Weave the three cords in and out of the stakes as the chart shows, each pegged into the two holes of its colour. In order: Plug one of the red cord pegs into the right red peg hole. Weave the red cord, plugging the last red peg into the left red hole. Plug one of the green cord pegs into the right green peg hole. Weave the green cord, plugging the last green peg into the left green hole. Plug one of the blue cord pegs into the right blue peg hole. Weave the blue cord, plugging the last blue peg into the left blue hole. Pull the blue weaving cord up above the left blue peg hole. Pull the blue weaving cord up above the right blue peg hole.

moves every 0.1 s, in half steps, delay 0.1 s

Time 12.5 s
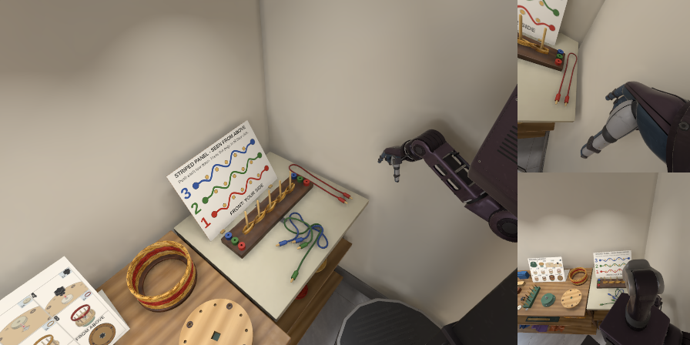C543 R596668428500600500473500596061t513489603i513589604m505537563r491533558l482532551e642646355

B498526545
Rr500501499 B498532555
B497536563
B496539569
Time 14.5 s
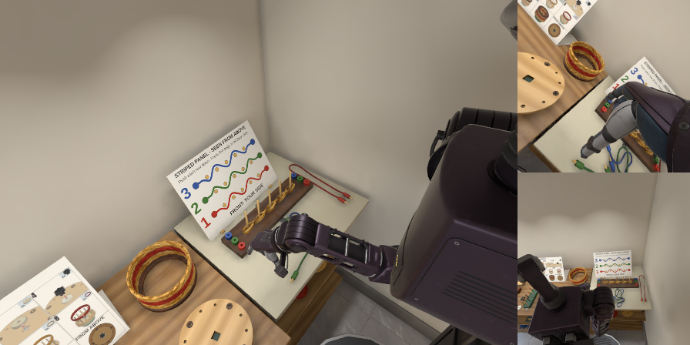C543 R491668349500600500415500553061t513489603i513589604m505537563r491534556l482533550e574646327

hold
R508502509t500505501i500495501
R517504520t500512501i500489501e518504523
R517502517t500512501i500485501e516504521
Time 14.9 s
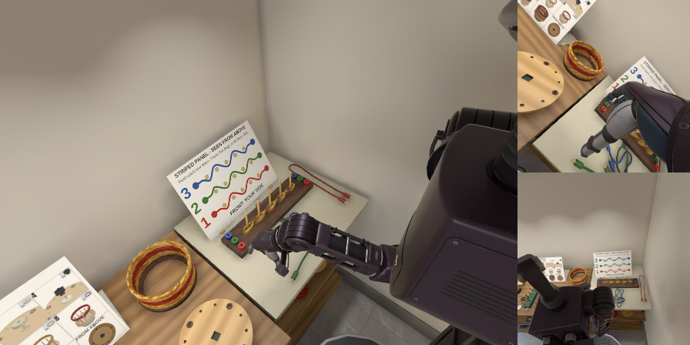C543 R492668350500600500415500553057t513492604i513586605m505537563r491534556l482533550e574646327

Rt500513500i500487500
R500500500t500512500i500487500
Rt500512500i500488500
Rt500513500i500488500
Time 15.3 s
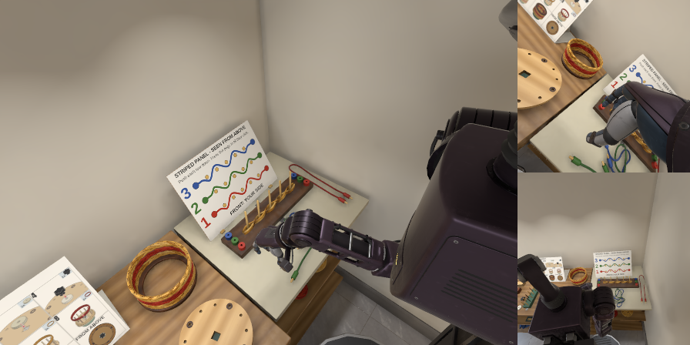C543 R493668352500600500415500553032t513508605i513568605m505537563r491534556l482533550e576646330

Rt500510500i500495500
Ri500496500
Rt501509498i501487497m500500499r500500499l501500499
Rt500501500i500498500m500500499l501500500
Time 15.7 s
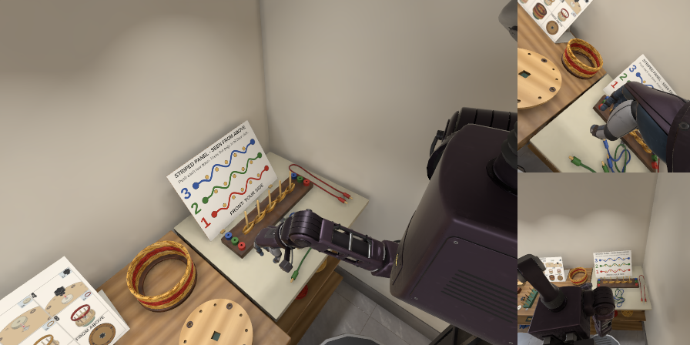C543 R493668352500600500415500553017t513519605i513560605m505537563r491534556l482533550e576646330

Rt501514496i502486496m500500499l500500499
R494498495t499498501i499506502m500500501l500500501
R485496490499496504500t499497501i499505501m500500501e496500517
R471494481496492507500r500500501e492502538
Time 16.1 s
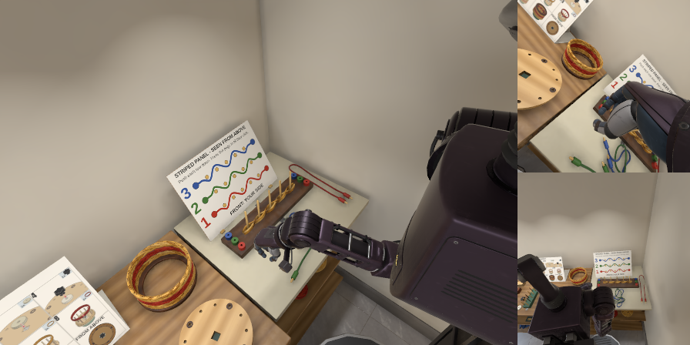C543 R493668351500600500415500553006t513526603i514553604m505537562r492534555l482533550e576646330

R461492472494490510500e485502558
R456494466491488511500e478500576
R458500463491486508500e474492593
R469514466487486503500e471484609
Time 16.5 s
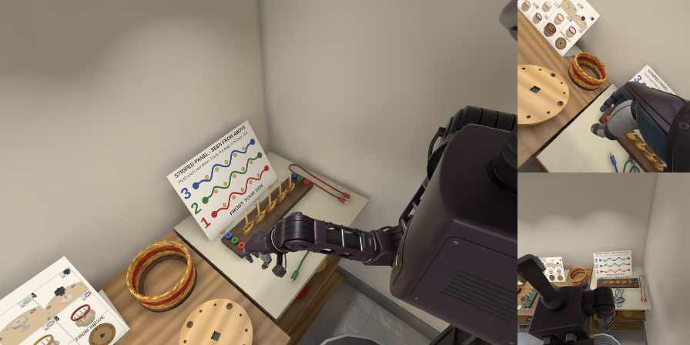C543 R485667345493600495412496547015t512520605i513558605m505537563r492534556l482533550e573646340

R484532476487488494500e470472623
R507554498487494484500e473460632
R532574530489506475500e477444637
R559586567493520465500e484430638
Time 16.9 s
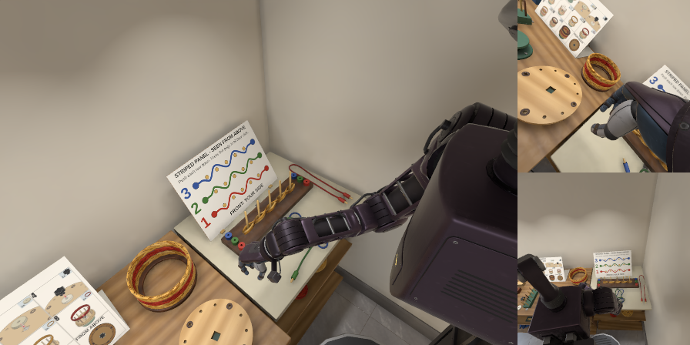C543 R483674342499599488409505542015t512520605i513558605m505537563r492534556l482533550e567641363

R584590612496536458500e492416634
R606582654502554454500e503404625
R628566693509570455500e515394617
R644542714515584460500e526390603
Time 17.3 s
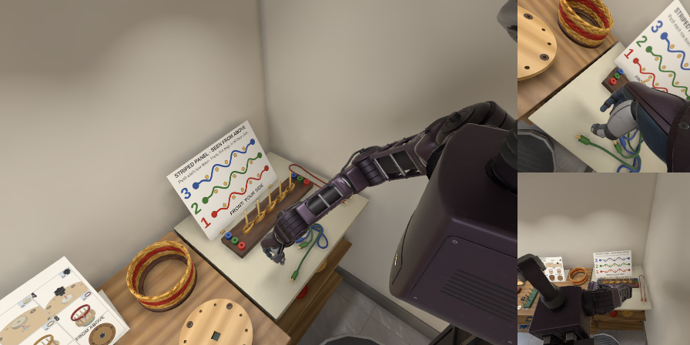C543 R502691366522596483429528564015t512520605i513558605m505537563r492534556l482533550e565626389

R657516720521594465500e536392588
R668490711525600474500e546398570
R670472692528602479500e553404555
R666460663530598486500e553416539
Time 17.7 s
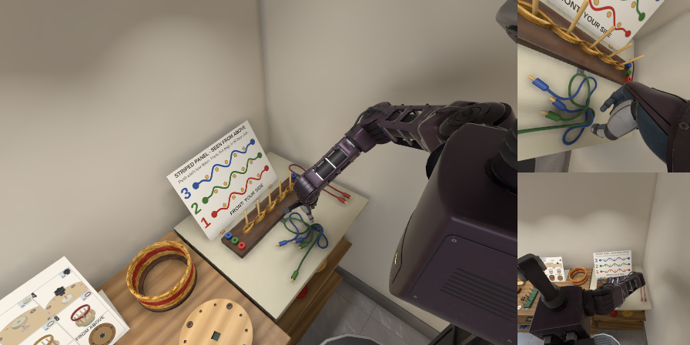C543 R533694408530593479488526596015t512520605i513558605m505537563r492534556l482533550e572605406

R657456634530590489500e552428528
R641456602528580492500e547442519
R617462575524566496500e544456510
R590470549520550498500e535468505
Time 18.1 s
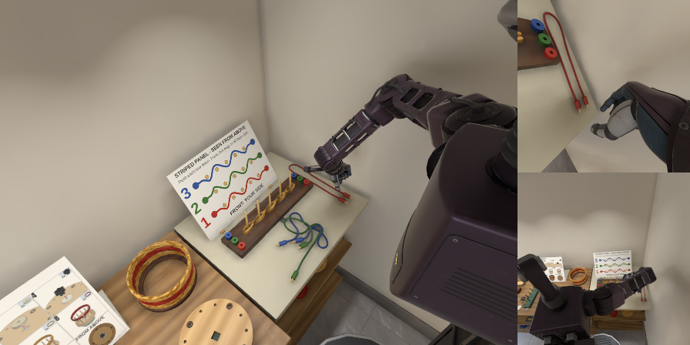C543 R562686434523595480546507588015t512520605i513558605m505537563r492534556l482533550e582591413

R561478530513534497500e524480502
R531488513507516498500e509492502
hold
R500498500501500498500
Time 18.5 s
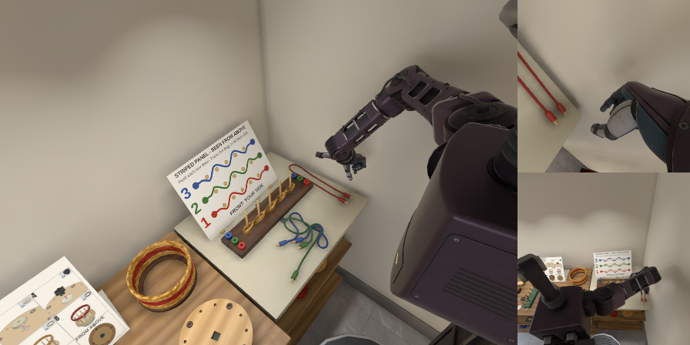C543 R573682440520597483563500578015t512520605i513558605m505537563r492534556l482533550e588586414

hold
hold
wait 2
R498498496
R499498494
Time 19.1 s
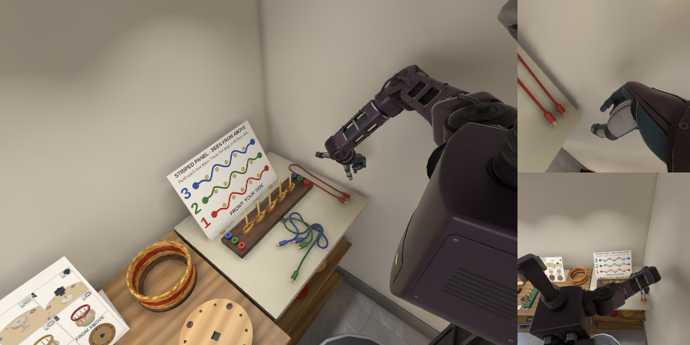C543 R573682440520597484563500578015t512520605i513558605m505537563r492534556l482533550e587586414

hold
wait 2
R500502497
R498514499e500516500
R498530499e501532498
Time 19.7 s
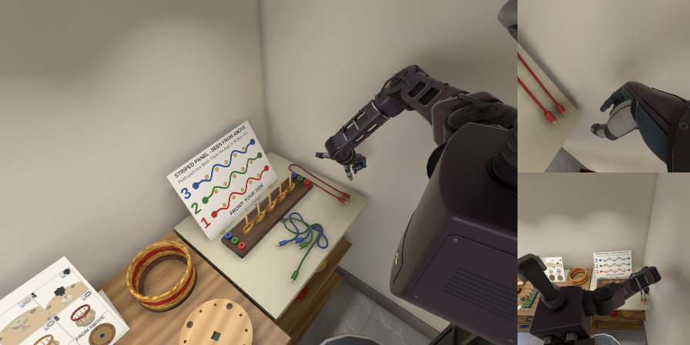C543 R573682439520597484563500578015t512520605i513558605m505537563r492534556l482533550e588586414

R498544499e498544499
R500552497e496548499
R500552497e496550499
R500544497e500544500
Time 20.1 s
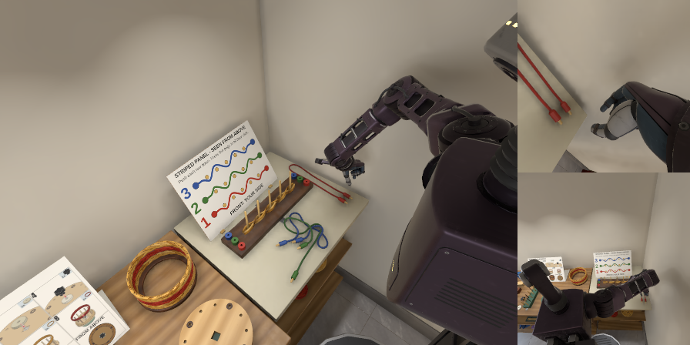C543 R573691439520597484563500578015t512520605i513558605m505537563r492534556l482533550e587594413

R500540497e503542500
R500540497e503542500
R501542498e500544500
R500542500e500544500
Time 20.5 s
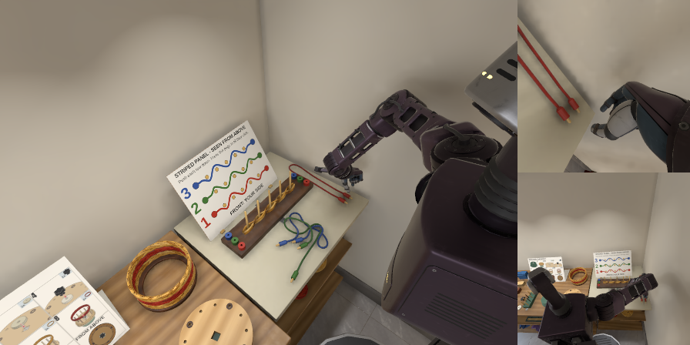C543 R573700439520597484563500578015t512520605i513558605m505537563r492534556l482533550e587603413

R498542499e502544501
R498534499e507540501
R500520497e509528502
hold
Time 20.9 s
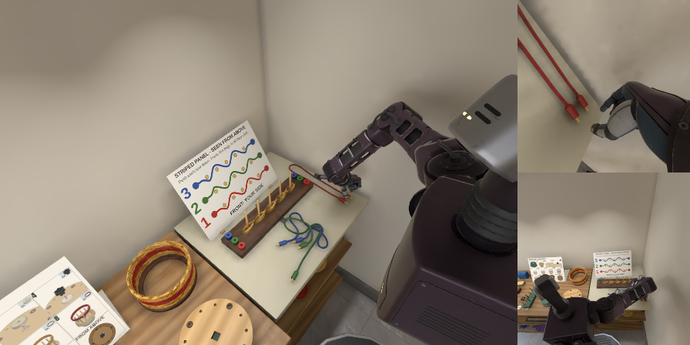C543 R573708439520597484563500578015t512520605i513558605m505537563r492534556l482533550e587611413

hold
hold
hold
hold
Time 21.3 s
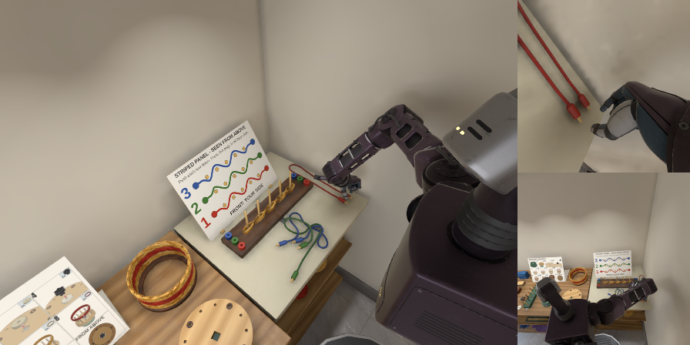C543 R573709439520597484563500578015t512520605i513558605m505537563r492534556l482533550e588613414

R493512505495500493500
R487524510489502488500
R477538515486502483500
R473544519484502482500
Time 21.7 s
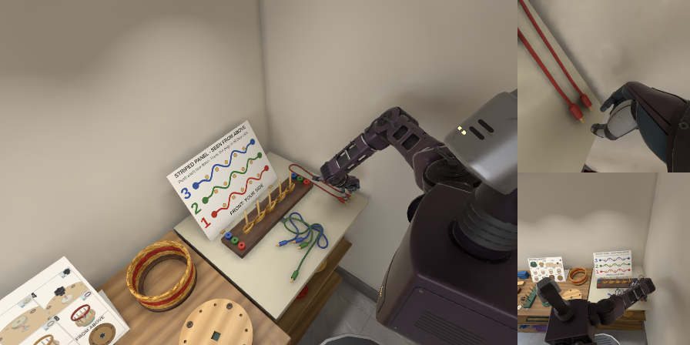C543 R572711440524595480563500577015t512520605i513558605m505537563r492534556l482533550e584615413

R477544515489500488500
R485536508495500493500
R495524503
R499514502
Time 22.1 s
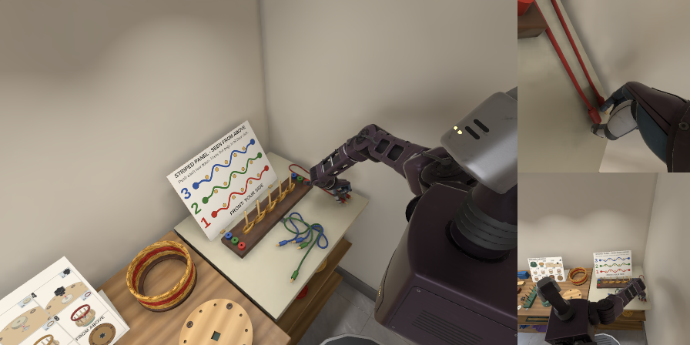C543 R568719443532591472564501577015t512520605i513558605m505537563r492534556l482533550e571625410

R500506500
hold
hold
Rt501507500i500496500
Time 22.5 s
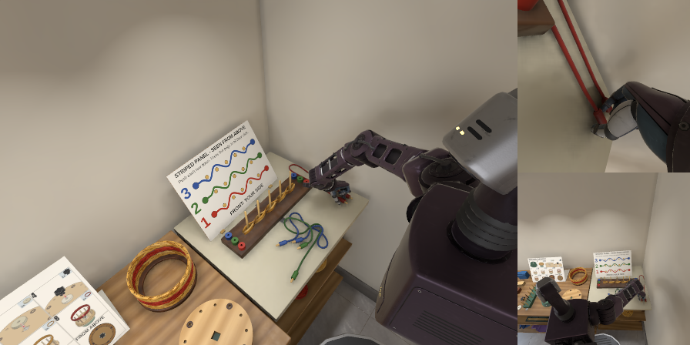C543 R567721444533590473564500577015t512520605i513558605m505537563r492534556l482533550e569628408

hold
Ri500495500
Rt500506500i500495500
Rt501506500i501495500
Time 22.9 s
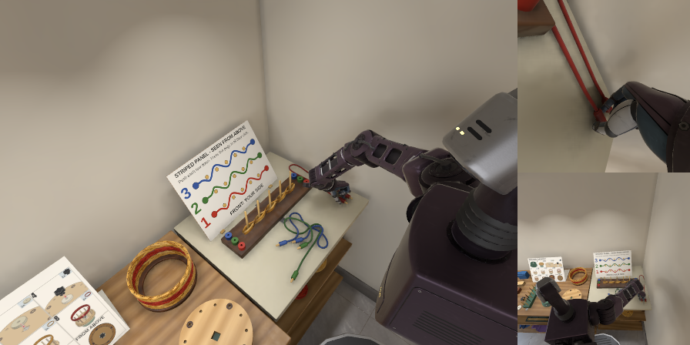C543 R567721444533591473564500577008t512525605i513555605m505537563r492534556l482533550e570628408

Rt501506500i501495500
Rt501504499i501496499r500500499
Rt502510496i502490496m500500498r500500498l500500498
Rt502516494i502484494m500500497r500500497
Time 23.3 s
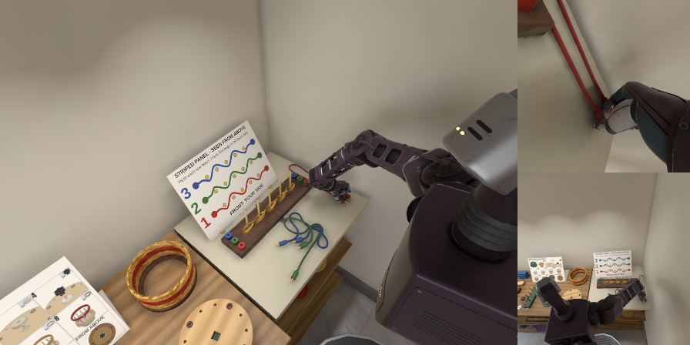C543 R567721444533591473564500577005t512528606i513553606m505537563r492534556l482533550e570628408

Rt502517493i502483493l501500498
Ri502484495m500500497r500500498l501500498
R500494497t502515494i502486495m500500497r500500498
R500486497500498500500t502509497i502491497r500500498l500500498
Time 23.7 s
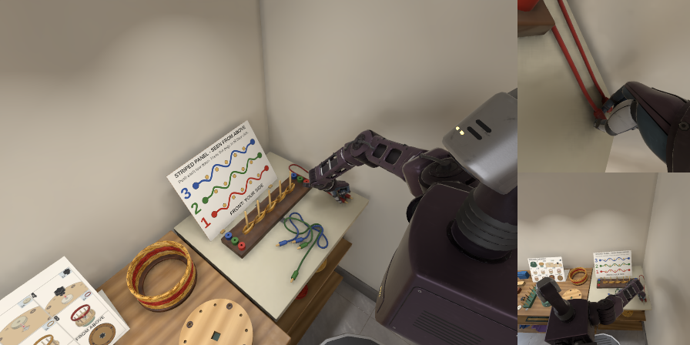C543 R567721444533591473564500577003t512529604i513552605m505537560r492533553l482533548e570628408

R501468498500494503500t501508498i501492498m500500497r500500498l500500498
R500448500501492506500t501507498i501493498r500500498
R502424501502488520500m500500497r500500498l500500498e567422530
R500408503502486535500t501510497i501491497r500501498
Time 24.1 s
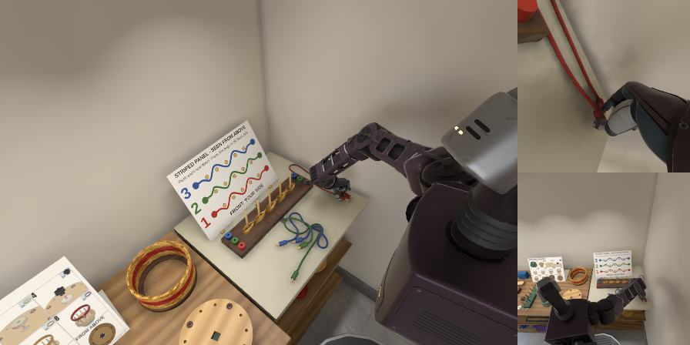C543 R567716444532591474561501579004t512528604i513552605m506537556r492533551l482533546e574622411

R500396500503488555500t502511497i502489497m500500498l500501498
R497388500508488569500t502513496i502488496m500501498r500501499
R494378501514486574500t502515495i502486495r500501499
R489370501521484572500t502516494i502485494l500501499
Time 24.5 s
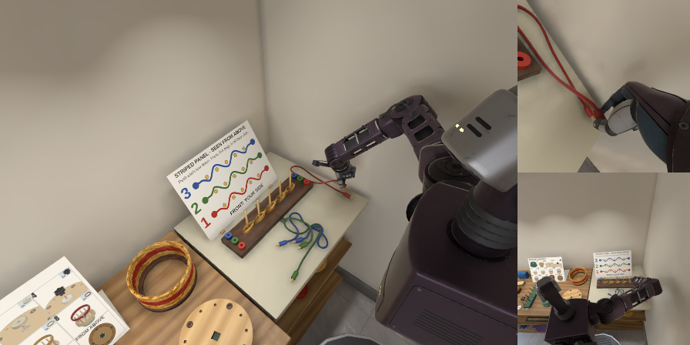C543 R566697445502598479551517584004t512529604i513552605m506537554r492534549l482534544e600604413

R476366501527480567500t502517494i503484494r500501499
R463366500532478561500
R450366500533474557500e578498438
R445368501532474553500e558506449
